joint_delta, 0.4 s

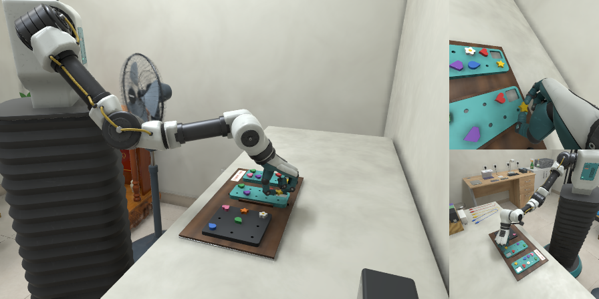R joints 31 23 66 28 -63 -14, 586 -414 38, 0 0 -100, 100 6 0, 8, tips 18 30 107, 18 63 107, 7 44 67, -10 41 60, -21 40 54. Torso joints 438. Base. Camera 244 -1144 452, 23 91 -33, 97 -25 0

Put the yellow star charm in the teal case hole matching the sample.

R507500469523515456497t500502499i501498499m500500500r500500499l500500500 B500500500
